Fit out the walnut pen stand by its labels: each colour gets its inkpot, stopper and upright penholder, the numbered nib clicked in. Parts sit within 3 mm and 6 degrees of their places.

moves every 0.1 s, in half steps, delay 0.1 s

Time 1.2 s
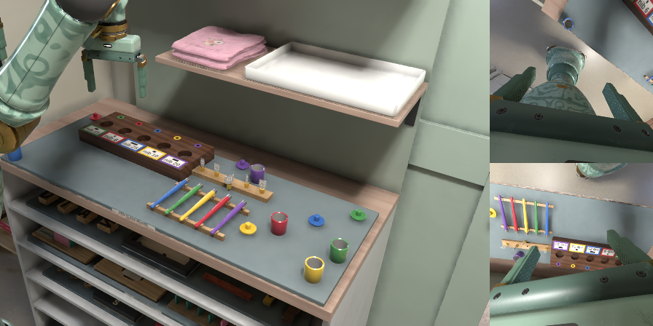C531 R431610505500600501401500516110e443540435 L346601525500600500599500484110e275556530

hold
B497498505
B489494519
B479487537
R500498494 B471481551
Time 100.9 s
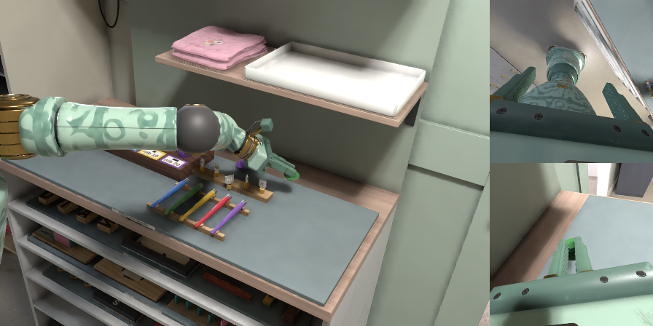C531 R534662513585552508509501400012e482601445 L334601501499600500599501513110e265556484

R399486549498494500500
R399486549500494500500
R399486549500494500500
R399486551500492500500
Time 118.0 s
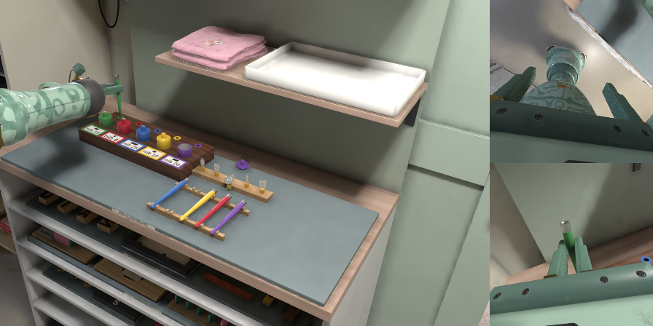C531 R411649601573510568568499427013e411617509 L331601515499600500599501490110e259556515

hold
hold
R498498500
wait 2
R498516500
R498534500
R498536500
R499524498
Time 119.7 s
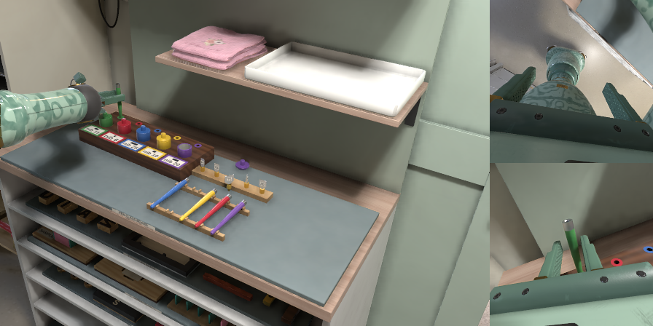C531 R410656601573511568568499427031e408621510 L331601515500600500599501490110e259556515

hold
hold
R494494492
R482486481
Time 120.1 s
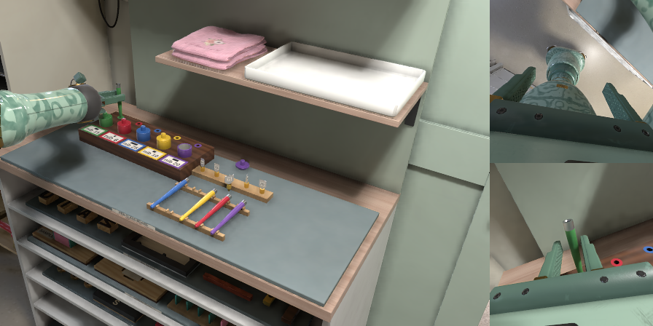C531 R409655600572511568569499427031e409621509 L331601515500600500599501490110e259556515

R480484464500502500500e516494496
R492484449497508503500
R518486438494514509500
R547490429491518512500
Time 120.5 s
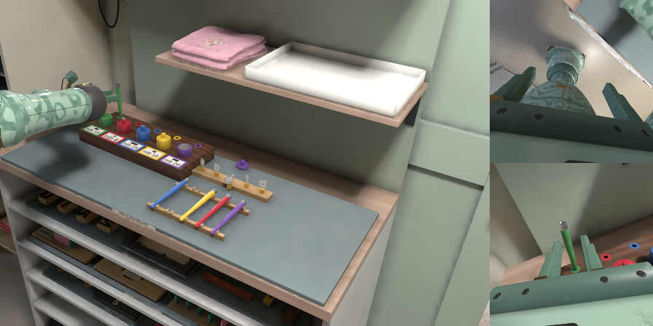C531 R408652590575515564565499424031e415620507 L330601515500600500599500490110e259556515

R568496424488522514500
R581500423488526516500
R587504423489528518500e563504456
R589506423489528518500e561498454
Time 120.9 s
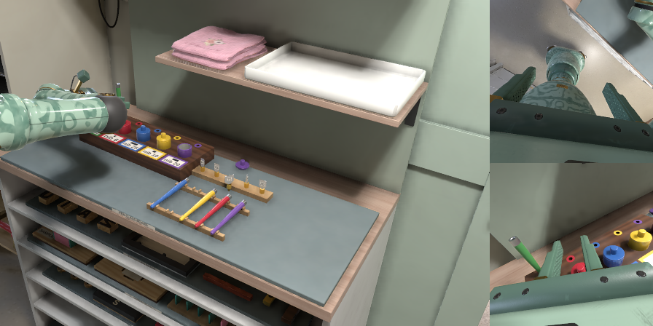C531 R424652574582529549552499414031e429622498 L331601515500600500599500490110e259556515

R591506426489528518500
R592508428491526520500
R592512430491526520500
R591514432493526519500
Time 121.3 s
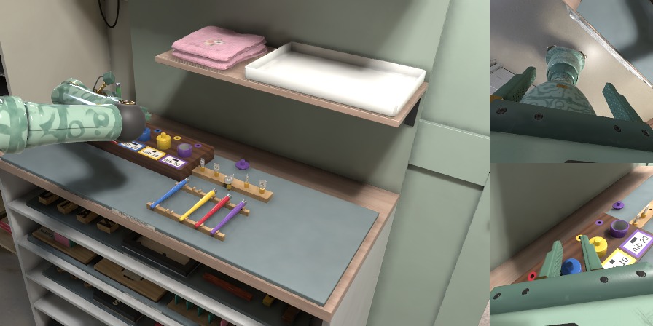C531 R443654559584543531535499406031e441621487 L331601515500600500599500490110e259556515

R591516434493526519500
R592516437493526519500
R592518439495526519500
R592518439497524520500
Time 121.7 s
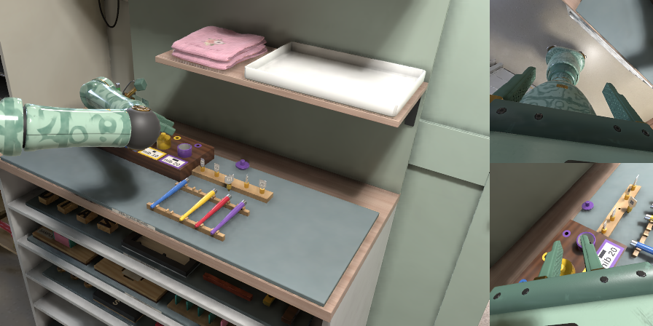C531 R464658544581558512515499401031e450618475 L331601515500600500599500490110e259556515

R589520440497524520500e532476448
R588520444498524518500e526474455
R583520449498522516500e518484459
R575518455500518515500
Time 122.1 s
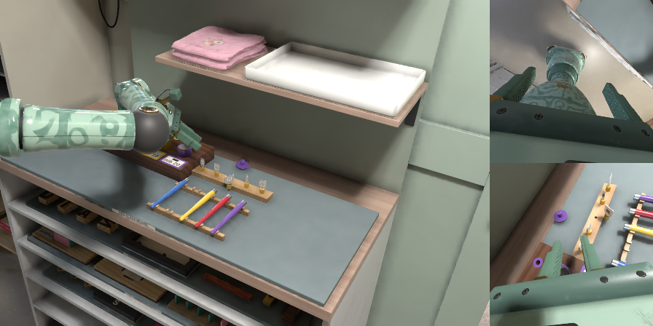C531 R483663533574568498499499400031e456614465 L331601515500600500599500490110e259556515

R559514463501514513500
R541508475500510508500
R524504485499506506500
hold
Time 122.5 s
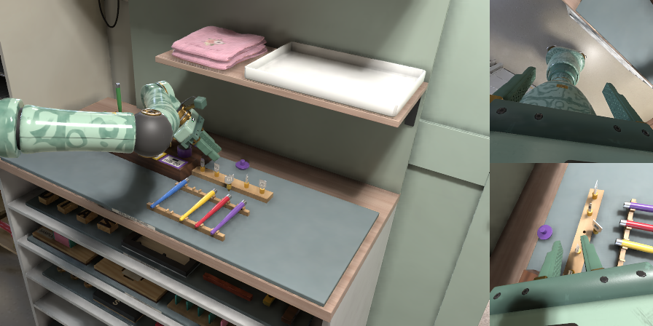C531 R491664528569572494492499400031e457613461 L331601515500600500599501490110e259556515

hold
hold
R499520498
R497540495
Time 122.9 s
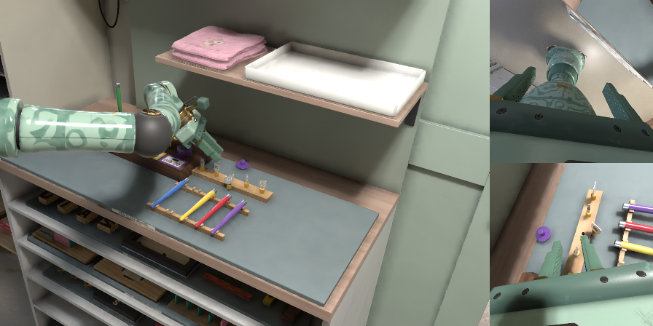C531 R491666528569572494492499400031e457613461 L331601515500600500599501490110e259556515

R499546496
R499536498
R499520498
hold
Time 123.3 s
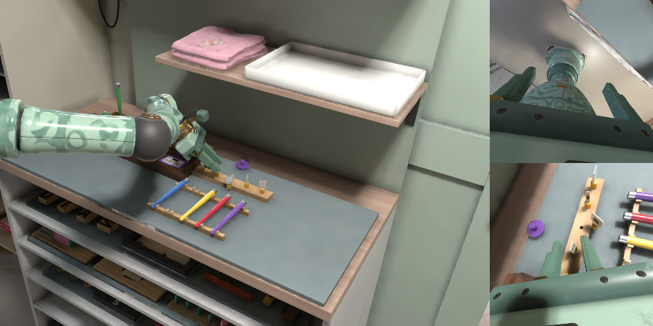C531 R491674527569572494492499400031e457616461 L331601515499600500599501490110e259556515

hold
R500498500
R500498500502500500470
hold
hold
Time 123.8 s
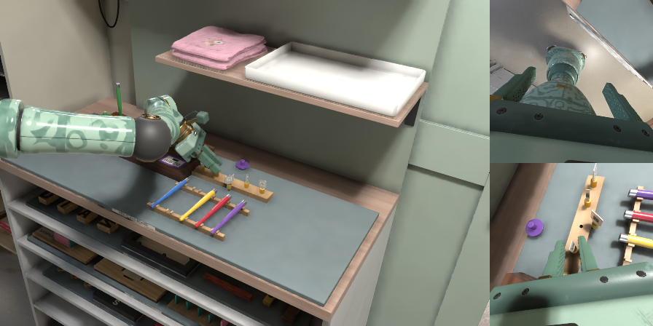C531 R491674527569572494492500400003e457615461 L331601515499600500599501490110e259556515

hold
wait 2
R500484500
R500470500
R496460501500500498500
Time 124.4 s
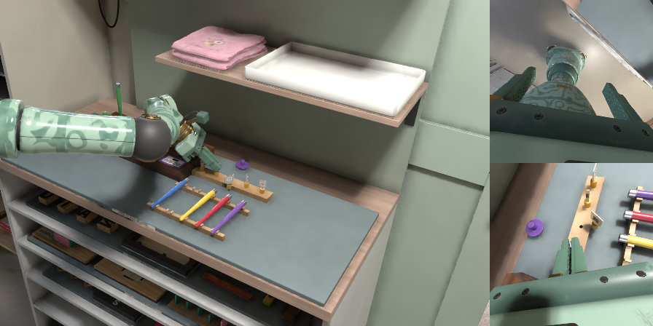C531 R491672527569572494492499400003e457614461 L331601515499600500599501490110e259556515

R489456503499498498500
R477452511499492496500
R462450519500486492500
R442454527501480488500
